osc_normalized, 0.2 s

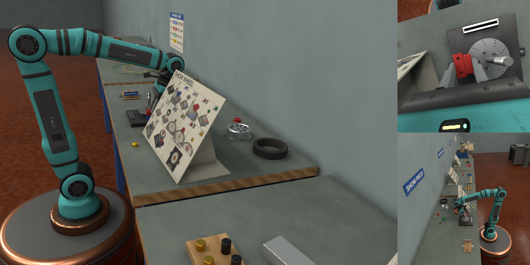R 377 160 66, -40 -14 -91, -34 94 0, 38. Base. Camera 583 -1157 535, 0 92 -40, 100 1 4

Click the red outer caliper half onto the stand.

[-0.004, -0.001, -0.046, 0.000, 0.000, 0.000, 0.51, 0.000, 0.000, 0.000]
